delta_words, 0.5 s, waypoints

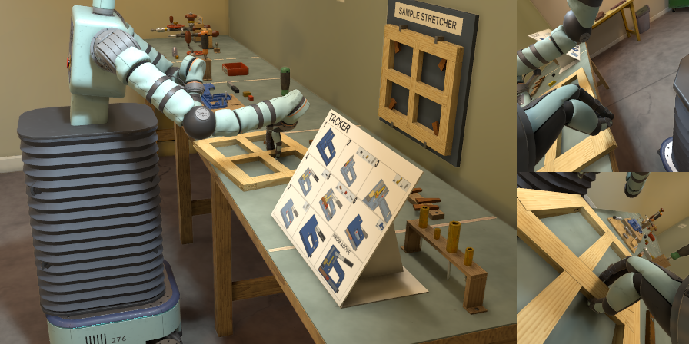R 50 677 1836, 0 100 1, -41 -1 91, 27, tips 13 18 104, 18 57 105, 4 58 105. L -219 624 1905, -23 97 -12, -45 0 89, 0, tips 11 -34 103, 18 -40 105, 3 -42 105. Base. Camera 693, 0 37 93, 100 0 0

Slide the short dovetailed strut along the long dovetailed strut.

R right 7 near 39 cw 3 close 15t503516496i499489497m500495498 L right 0 tipright 1 open 1t501496499i500499500m500501499
